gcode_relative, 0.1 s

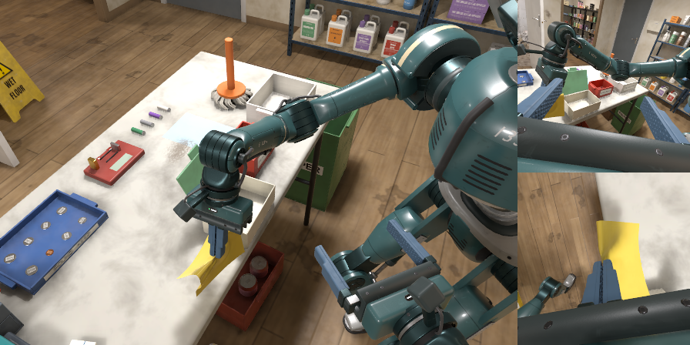R 586 -38 928, 17 23 -96, 72 -69 -4, 2. L 410 125 1098, 6 -100 -7, -100 -6 0, 110. Camera 649 379 1564, -23 -66 -72, -95 32 1

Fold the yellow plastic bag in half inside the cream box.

T1 G91 G1 X-21.2 Y1.6 Z-1.7 A-0.2 B0.7 C0.2 S0.0
